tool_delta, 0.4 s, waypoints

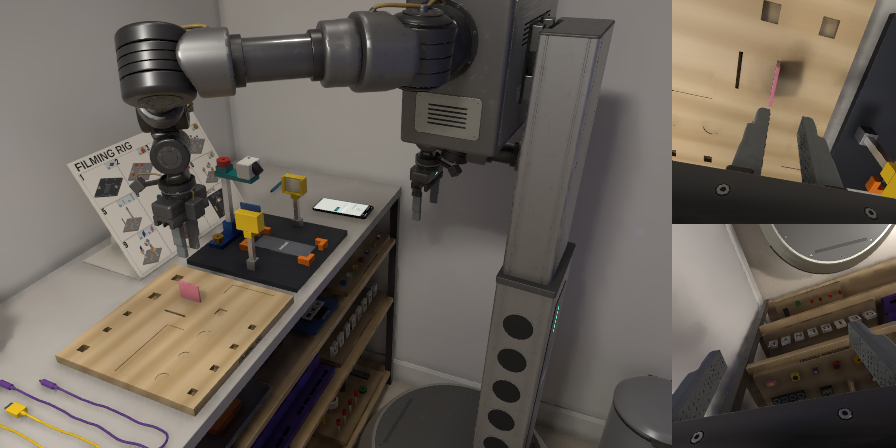R 234 677 1334, 0 100 0, -51 0 -86, 110. L -311 562 945, 0 100 0, 42 0 91, 26. Base. Camera 703, -1 48 88, 100 2 0

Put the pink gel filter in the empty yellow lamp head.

R500500500 L505486552500500500500 B500500500
